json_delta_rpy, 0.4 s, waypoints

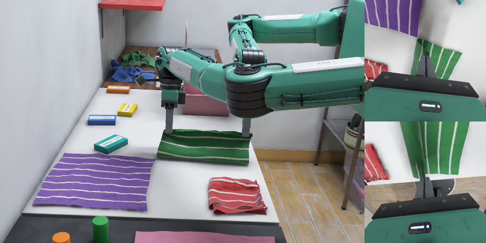R 416 -71 83, 0 18 -98, 0 -98 -18, 2. L 646 -75 82, 0 18 -98, 0 -98 -18, 2. Base. Camera 612 1064 570, 0 -93 -38, -100 -1 4

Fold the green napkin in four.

{"right": {"position": {"x": -0.3, "y": -22.2, "z": -16.4}, "rotation": {"roll": 3.6, "pitch": -0.1, "yaw": -0.1}, "grip": 0.00}, "left": {"position": {"x": 0.0, "y": -21.0, "z": -17.0}, "rotation": {"roll": 3.7, "pitch": -0.2, "yaw": 0.0}, "grip": 0.00}}
